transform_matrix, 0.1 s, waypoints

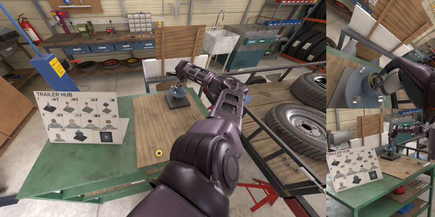R 351 -660 1025, 2 -2 -100, 37 -93 2, 9, tips 12 24 104, 13 54 105, 6 38 52, -9 36 47, -18 35 43. Base. Head -57 47. Camera 93 -70 1465, 37 -57 -73, -84 -55 0
matrix: 0.930 0.367 0.016 0.351 0.367 -0.930 -0.016 -0.660 0.009 0.021 -1.000 1.025; gripper: 0.009; thumb: 0.012 0.024 0.104; index: 0.013 0.054 0.105; middle: 0.006 0.038 0.052; ring: -0.009 0.036 0.047; little: -0.018 0.035 0.043
base: 0.000 0.000 0.000
head: -0.992 0.817

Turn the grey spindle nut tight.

matrix: 0.932 0.363 0.016 0.351 0.363 -0.932 -0.015 -0.660 0.009 0.020 -1.000 1.025; gripper: 0.007; thumb: 0.016 0.020 0.106; index: 0.013 0.067 0.107; middle: 0.006 0.037 0.056; ring: -0.009 0.036 0.049; little: -0.018 0.034 0.044
head: -0.979 0.818
